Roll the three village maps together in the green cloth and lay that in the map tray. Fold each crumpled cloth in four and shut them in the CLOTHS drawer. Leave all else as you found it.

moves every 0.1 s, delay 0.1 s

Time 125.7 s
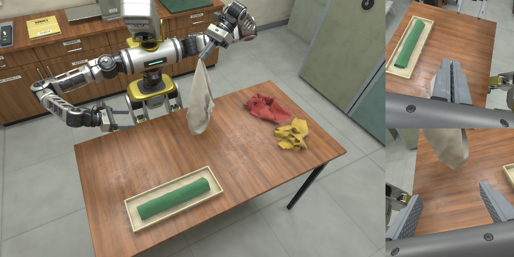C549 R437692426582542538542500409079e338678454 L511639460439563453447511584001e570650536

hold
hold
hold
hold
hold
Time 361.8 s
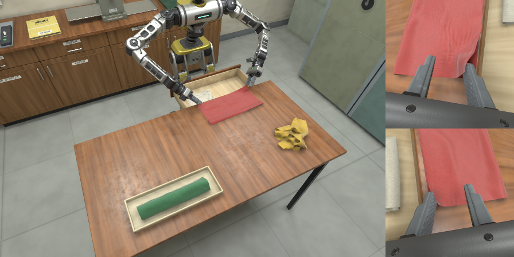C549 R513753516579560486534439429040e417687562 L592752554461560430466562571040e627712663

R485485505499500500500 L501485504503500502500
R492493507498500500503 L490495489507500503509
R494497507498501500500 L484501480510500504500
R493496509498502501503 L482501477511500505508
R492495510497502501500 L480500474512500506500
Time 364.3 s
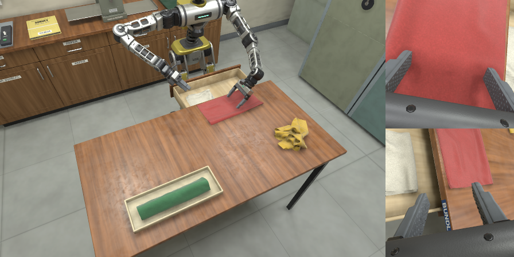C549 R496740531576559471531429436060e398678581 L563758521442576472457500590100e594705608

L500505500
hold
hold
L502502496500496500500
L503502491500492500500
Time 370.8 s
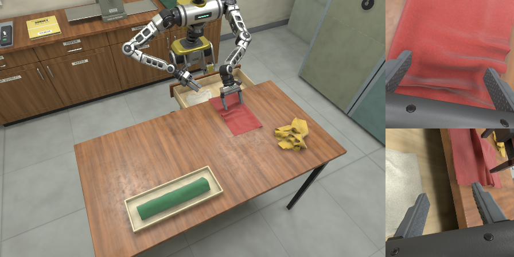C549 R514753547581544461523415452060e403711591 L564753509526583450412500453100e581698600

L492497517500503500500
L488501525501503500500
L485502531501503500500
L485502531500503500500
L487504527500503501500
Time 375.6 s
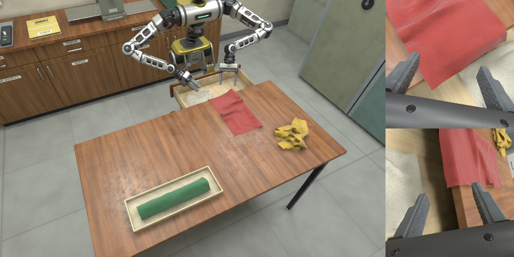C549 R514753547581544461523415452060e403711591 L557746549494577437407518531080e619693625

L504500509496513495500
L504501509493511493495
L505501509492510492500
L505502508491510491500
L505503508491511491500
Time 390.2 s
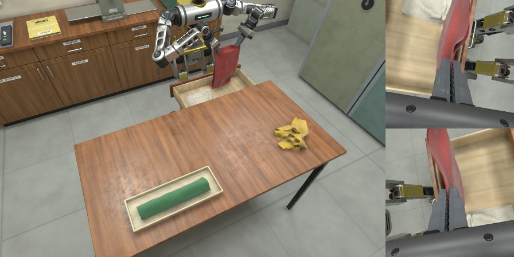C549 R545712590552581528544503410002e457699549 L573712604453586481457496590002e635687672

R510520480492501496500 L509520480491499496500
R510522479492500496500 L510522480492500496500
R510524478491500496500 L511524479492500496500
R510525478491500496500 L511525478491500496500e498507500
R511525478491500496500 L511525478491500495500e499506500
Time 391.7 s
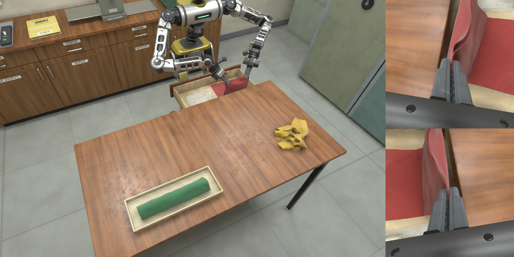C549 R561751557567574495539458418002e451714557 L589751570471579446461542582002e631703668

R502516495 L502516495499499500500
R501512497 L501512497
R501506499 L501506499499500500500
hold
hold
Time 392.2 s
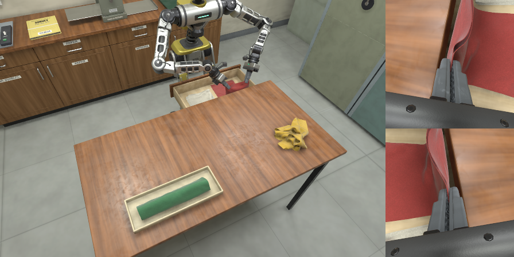C549 R562757555568573494539457419002e452717559 L590757568471578444461544581002e630706667

hold
hold
hold
L500499500
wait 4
R497499508 L497499508501500500500
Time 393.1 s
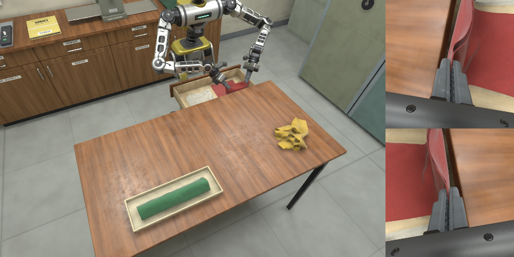C549 R562757555568573494539457419002e452717559 L590757568471578444461544581002e630706667

R493498518501500500500 L493498518502500500500
R491498525502500501500 L491498525503500500500
R490498527503500502500 L490498527503499501500
R490499526503500502500 L490498527503499501500
R490500525503500501500 L490499525503500501500
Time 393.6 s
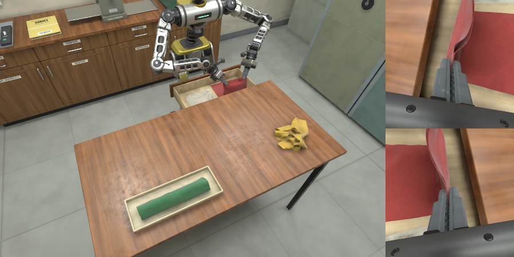C549 R558756565567574496540460418002e449719561 L587756578471580447460540582002e631703673

R490505523504500502500 L490505522504500501500
R491511521505500502500 L490512520505500501500
R491518519505500502500 L491519519506500502500
R491523517505500502500 L492522518505500502500
R493522514504500502500 L493521515504500501500
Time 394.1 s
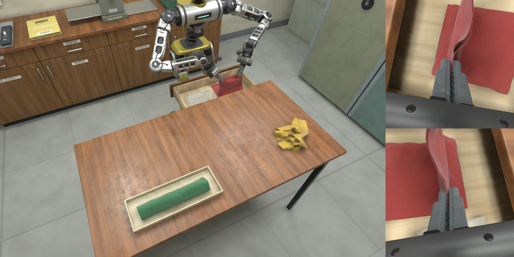C549 R553760577564576502541467415002e446722564 L581760591469583454459532585002e631701679

R495517511503500502500 L495518511504500501500
R497509506 L497510505
R499503502
hold
hold
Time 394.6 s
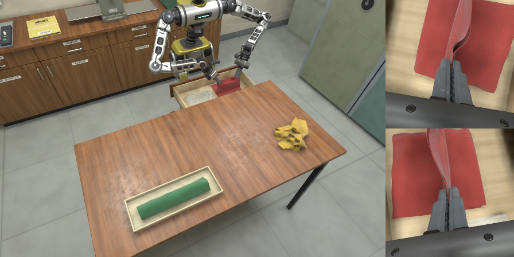C549 R550768582563578505541472413002e445725567 L579768595468585458458527587002e630703680

R499505506503500501500 L498505506503500501500
R497510512505500502500 L496510512505500502500
R495513515506500503500 L496514515506500503500
R495515515506500503500 L496515515506500503500
R496516513505500503500 L496515513505500503500
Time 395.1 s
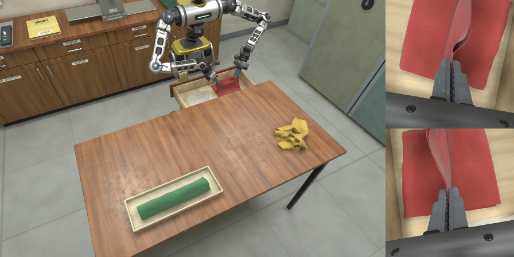C549 R549772587560579511542480411002e445727569 L578772600465587464458520588002e630704681

R496516511504500502500 L496515511504500502500
R497516510504500502500 L497516510504500501500
R497515509503500501500 L497516509503500501500
R498513507502500501500 L498513507502500501500
R498510505502500501500 L498510505502500501500
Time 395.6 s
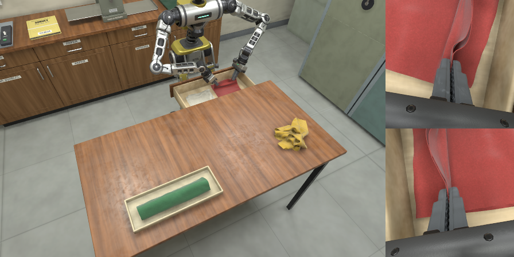C549 R547781593557580516543488410002e445730572 L576781606462588470457512590002e629706681

R499505502 L499506503
hold
hold
R500500500
R500500500500500500518 L500500500500500500518
hold
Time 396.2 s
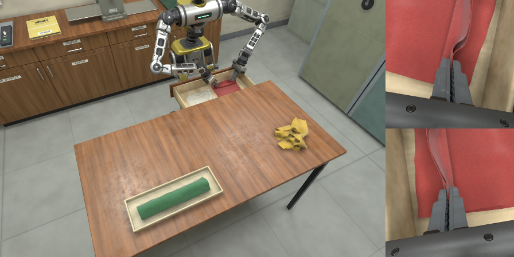C549 R547783593557580518543490410002e445730573 L575783607462588472457510590002e628707682

hold
hold
R500499500500500500524 L500499500500500500524
R499496501 L499496501
R499492502 L499492502
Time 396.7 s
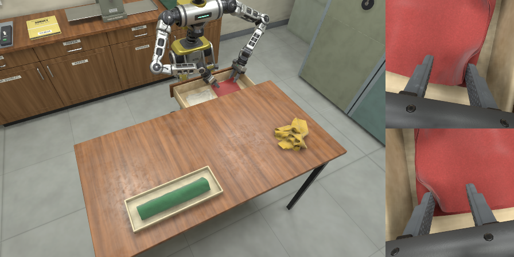C549 R547783594557580518543490410044e445730573 L575783607462588472457510590044e628707682

R499489503e500495495 L499488503
R499487502501500501500e501494493 L499486503501500501500
R499484502502500501500 L499484502502500501500
R499481501502500501500 L499481501502500501500
R501476497 L502476497
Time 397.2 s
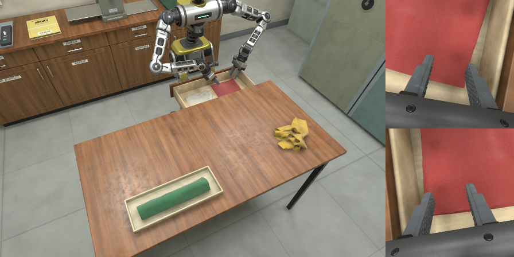C549 R546775595556581519543492410044e444728571 L575775609461588473457508590044e629703683

R504471492499500499500 L504472492499500499500
R507468488497500499500 L506468487497500499500e505487496
R508467485497500499500 L507467484497500499500
R508470486497499498500 L507471485497500499500
R506477488 L506477488498500499500
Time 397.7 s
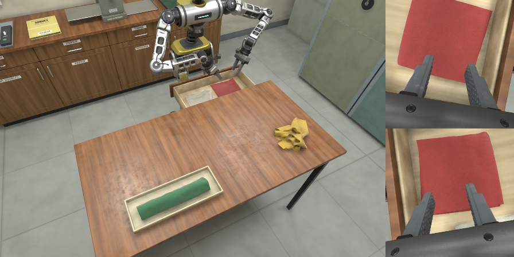C549 R549759589557580516543488410044e447723565 L578759603462588470457512589044e632697682

R503487493499500500500 L503487493
hold
L500500500
hold
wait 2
R497489496502500496497 L505489493496498496500
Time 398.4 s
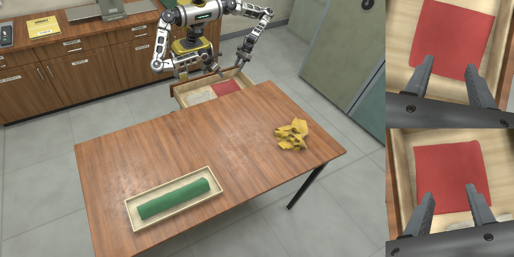C549 R550754586558580515543486411044e449721562 L579754600463587469457513589044e632696681

R493478491505499492496 L509477485493497492500
R490473488506499491500 L512471481492496490500
R489472487507499490500 L514472478492495489500
R488475485507499490500 L515476475492495489500
R486480483506499491500 L516480471492496490500
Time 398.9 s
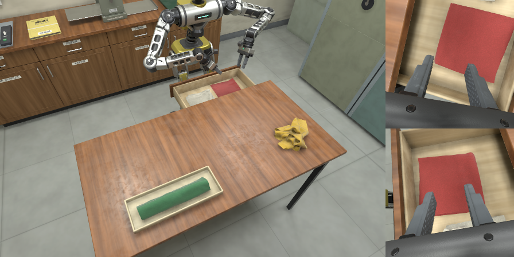C549 R546743582567571522542488410040e438716562 L584743593478587457455530584044e633695678

R486482481506500491500 L519482468492496490500
R485482480507500491500 L521483465492495490503
R483482478507499491500 L522483461492495490500
R483482477506499491497 L523483459492496489500
R483483476506499491497 L525484457491496489500e497502473
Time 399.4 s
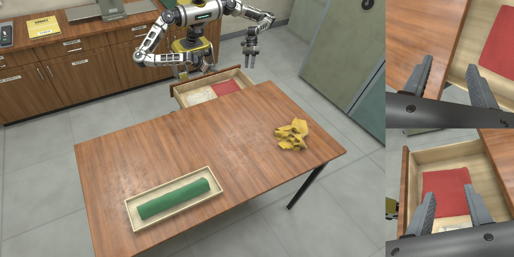C549 R537732571578555531541492409040e424709565 L595732574498582443456551574047e633698666

R482483475506499490500 L526485455491495490500
R481484474506499490500 L525485454492495490500
R482485474506499491500 L525486454492496490500
R482485475506499492500 L525486454492496490500
R482486475506499492500 L525487455493496490500
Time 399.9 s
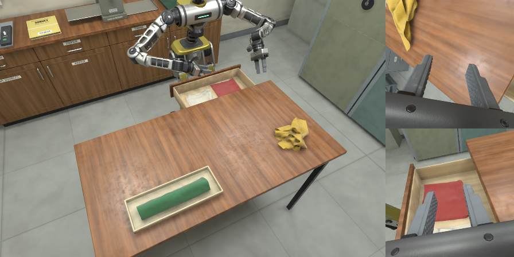C549 R527723557585536537542495409037e416707570 L608724549519571432462569561047e630700650

R483487476506499492500 L524488457493497491500
R484488477505499493500 L523489459493497492500
R485489478505499493500 L522490461493497492500
R486490480504500494500 L520491464494497493503
R488491482504500495500 L517492468495497494500
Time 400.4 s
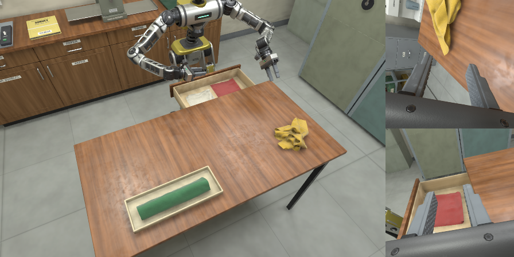C549 R518716543589519542543498410037e417708570 L621717525534557425470582549047e624699634

R489492484503499495500 L515492472495498494500
R491494487503499496500 L513494477496498495500
R493494490502500497500 L510495483497498496500
R496496495501500498500 L505497491
R499499499
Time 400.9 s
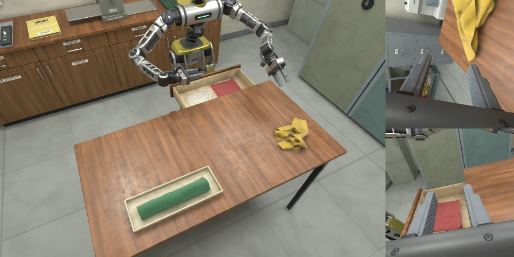C549 R512712535590510543543500410037e419709569 L629713511543548423477588542050e617697624

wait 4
L500501500
hold
hold
hold
L502500500 B499500499
R499500500 L505500499 B496500496
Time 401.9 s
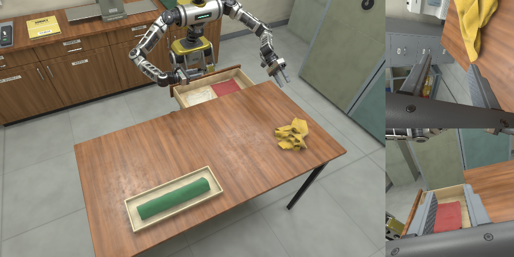C549 R512712535590509543543500410037e419709569 L630713511543547423477588541050e617697623

R496500500500501500500 L508500498500499500500 B493500493
R494500500500502500500 L509499496 B490500489
R494500500 L510499495499499500500 B488500487
R495500500500501500500 L513499496499498500500 B488500486
R497499500 L515500498500498500500 B488500486
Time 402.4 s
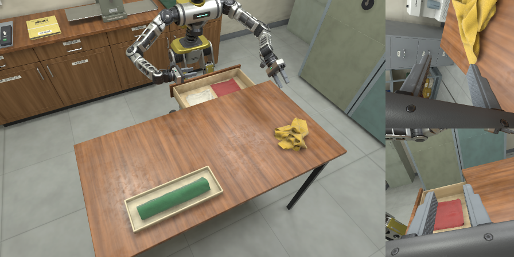C549 R504712539592509539539500408037e413708577 L627713509541547422478588541050e614696623

L515500500500498500500 B490500488
R502500500 L513500502500498500500 B493500492
R505501500500499500500 L512500505500498500500 B497500496
R507501500500498500500 L511501507500498500500
R505500500 L510501507500498500500 B500500498
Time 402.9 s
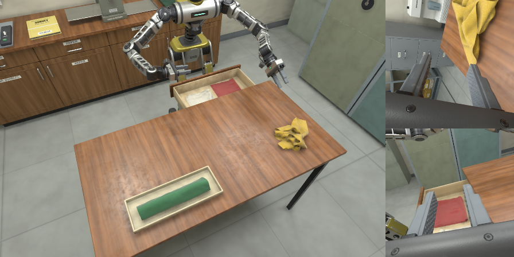C549 R498712543593509535535500406037e408708585 L627713509542547422478588541050e611695623

L508500506 B499500495
R498500500 L506500505500499500500 B499500492
R496500500500501500500 L506500504500499500500 B499500490
R496500499 L508500505500498500500 B499500488
R496500500500501500500 L511500507500498500500 B499500486
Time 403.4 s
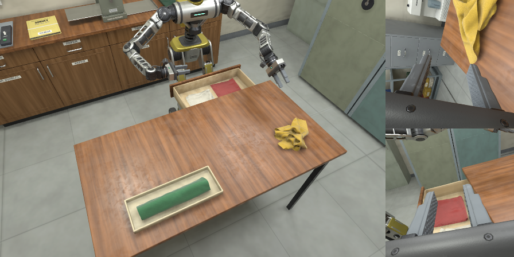C549 R495712543594509534534500406037e406708587 L628713509542547422477588541050e612696623

R496500501500501500500 L513500509500498500500 B499500484
R496500501500501500500 L515500510500497500500 B498500482
R496500500500501500500 L517500512500497500500 B498500481
R497500501 L519500514500497500500 B498500480
R498500500 L521501515500496500500 B498500478
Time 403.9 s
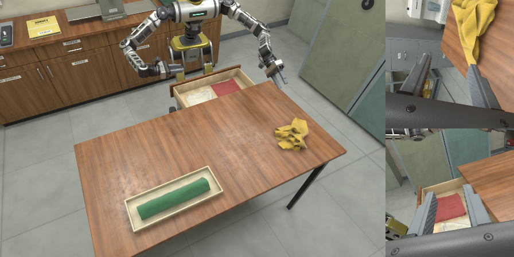C549 R485712545596509526526500403037e400708595 L625713507541547421478588541050e613696621

R498500500500501500500 L521501515500496500500 B498501477
L522499516500496500500 B498501477
R499500501 L525499517500495500500 B498500477
R499500500 L525500517500495500500 B498499477
L524501517501496500500 B498500478
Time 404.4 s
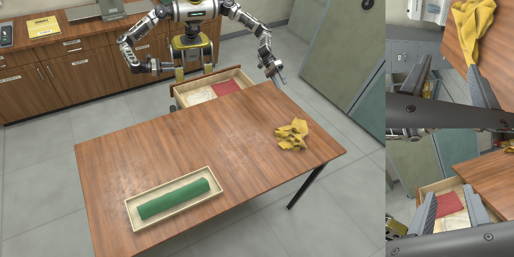C549 R474712549598509516516500401037e393707607 L624713506540547421478588541050e615696620

L525500518501496500500 B498500478
L526500518500495500500 B499500479
R501500500 L523500516500495500500 B499500480
R502500499 L522500515500496500500 B498500481
R503500499500499500500 L522500516500496500500 B498500483
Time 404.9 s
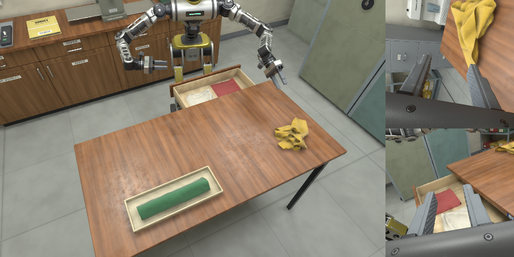C549 R464712552599509508508500400037e388707617 L624713506540547422478588542050e617695619

R502500499 L521500516500496500500 B499500485
R503500499500499500500 L519501513500497500500 B499500487
R504500499 L517501511500497500500 B499500489
R504500499500499500500 L515499511500497500500 B499500491
R504500499 L512499509500498500500 B499500493
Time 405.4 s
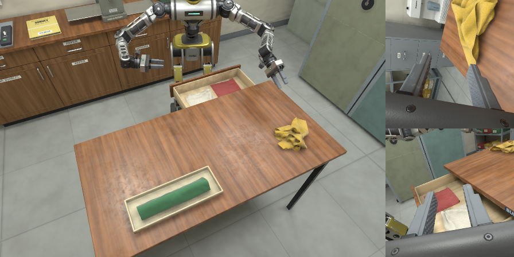C549 R459712555600509504504500400037e387708622 L626713508541547422478588541050e620694621

R504500499500499500500 L509500507500499500500 B500500496
R504500498 L508501507500499500500
R504500498500499500500 L508501505500498500500 B500500499
R502500499 L506500504 B499500497
R499500500 L504499504 B499500496
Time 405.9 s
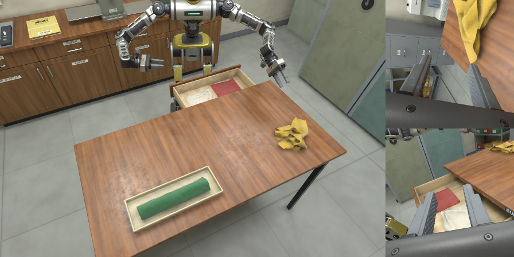C549 R460712554600509504504500400037e387709622 L629713510543547423477588541050e621694623

R498500501 L504500503500499500500 B500500495
R498500501 L505501503 B500500493
R498500501500501500500 L506501504500499500500 B499500491
R497500501 L507500506500499500500 B499500490
R497500501 L510499507500498500500 B499500488
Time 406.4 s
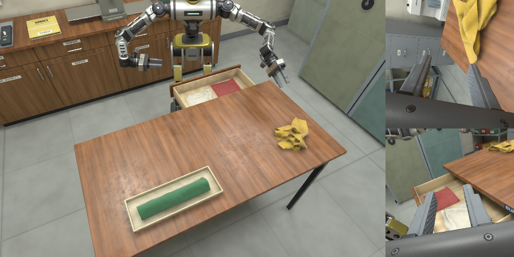C549 R456712556600509501501500400037e386709626 L628713510542547422477588541050e621693622

R497500501 L511500507500498500500 B499500487
R498500501500501500500 L511500508500498500500 B499500486
R498500501 L514499510500497500500 B499500486
L515500511500497500500 B499500485
R499500501 L516501511500497500500 B498500484
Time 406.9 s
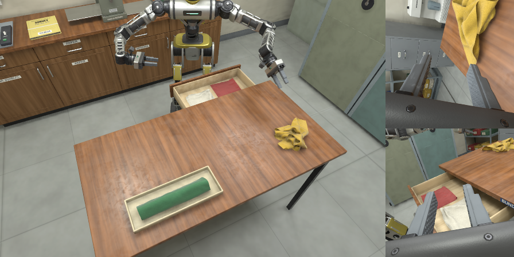C549 R449712560599509495495500400037e383708634 L627713508541547422478588541050e622692621

R499500501 L516500511500497500500 B498500483
R499500501 L517499512500497500500 B498500483
R499500500 L518500513500497500500 B499500483
L519501513500497500500 B499500483
R500500500500501500500 L519500513500497500500 B499500483
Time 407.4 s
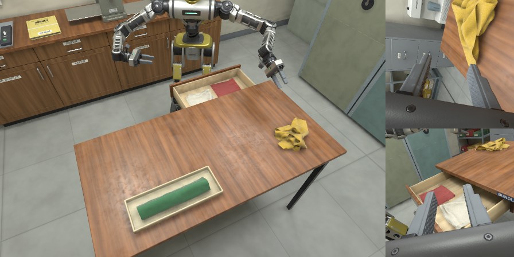C549 R442712565599509489489500401037e381708643 L626713508541547422478588541050e622690620

L518500513500496500500 B498500483
L518500514500496500500 B498500483
L518500513500497500500 B499500484
R501500499500499500500 L518500513501497500500 B499500486
R502500499 L517500512501497500500 B499500487
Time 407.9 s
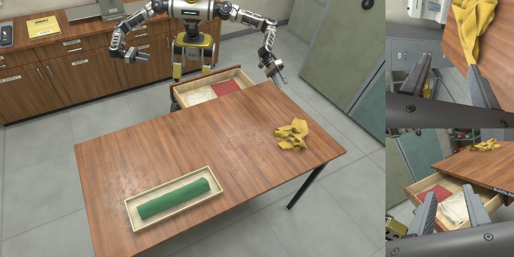C549 R435712570598509482481500402037e379708652 L626713508541547422478588541050e623686620

R502500499 L517500512500497500500 B499500487
R501500499 L515500511500497500500 B499500488
R501500499 L514501510500497500500 B499500490
R502500499500499500500 L513500509 B499500491
R503500499 L512500508500498500500 B499500492
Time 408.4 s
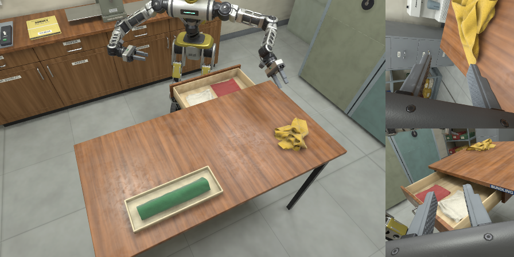C549 R431712573597509478478500403037e379708657 L627713509542547422477588541050e623682621

R502500498 L509500507 B499500494
R502500498 L508500507500498500500 B500500496
R503500498500499500500 L507500506
R503500498 L506501504
R502500498 L505501503500499500500 B500500499
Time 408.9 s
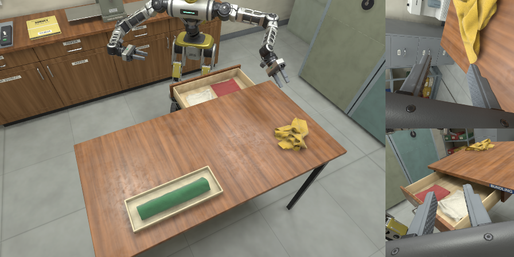C549 R431712574597509477477500403037e380709658 L629713510542547423477588541050e624679622

L503500502
L501500501 B500500498
L502500502
R499500501 L502500502 B499500497
L503500502 B499500497
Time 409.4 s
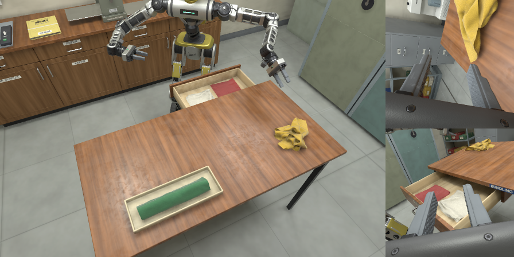C549 R431712573597509477477500403037e380709658 L630713511543547423477588541050e624678623

R499500501e498496501 L502500502500499500500 B500500496
L503500502 B500500496
R499500500 L504500502 B500500495
L505499504500499500500 B499500494
R499500501 L505500504 B499500494
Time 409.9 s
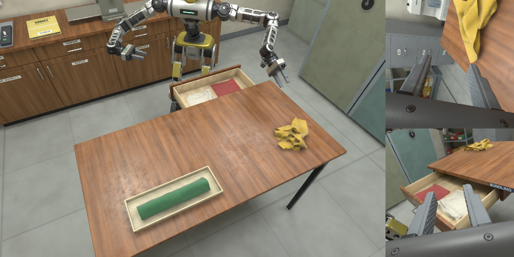C549 R429712575597509476476500403037e379708660 L629713510542547422477588541050e624677622

L506500504500499500500 B499500494
L507500505500498500500 B500500494
L507500505 B500500493
R499500501 L507500505500499500500 B499500492
R499500501500501500500 L507500505500499500500 B499500492
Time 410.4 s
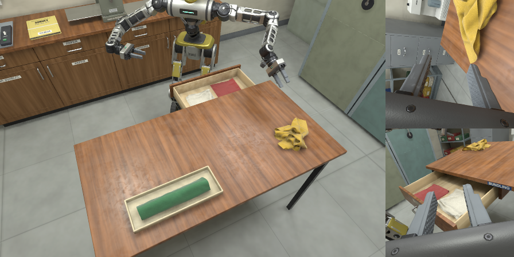C549 R427712577596509473473500404037e379708664 L629713510542547423477588541050e623675621

L508500506500499500500 B499500492
L508500506500498500500 B500500492
L508500506 B500500492
R499500500 L509500506500498500500 B499500492
L509501506 B499500491
